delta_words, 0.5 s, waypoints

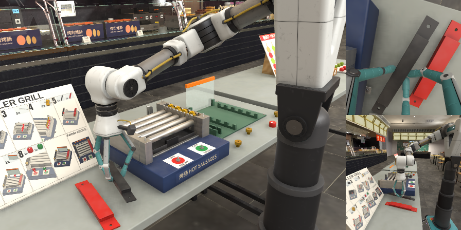R -185 499 769, 0 100 0, -88 0 -48, 22, tips 0 -24 199, 8 11 196, -7 11 196. Base. Camera 1326, -1 37 93, 100 2 0

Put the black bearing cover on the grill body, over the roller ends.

R right 6 up 125 away 71 ccw 11 close 15t500521494i488487494m512487494 B500500500
